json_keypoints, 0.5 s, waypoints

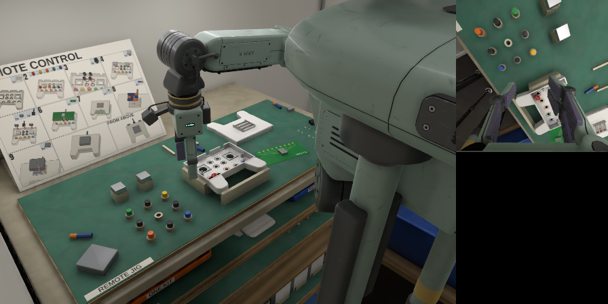R 525 156 110, 7 -2 -100, 95 -29 8, 60. Base. Camera -83 432 551, 72 -44 -53, -53 -85 -1
{"arm": {"points": [515.9, 158.5, 230.0, 486.6, 167.3, 107.3, 562.8, 144.3, 113.4]}, "base": [0.0, 0.0, 0.000]}

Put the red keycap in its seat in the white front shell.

{"arm": {"points": [513.7, 171.6, 239.8, 486.0, 153.8, 117.7, 552.5, 197.8, 122.4]}}
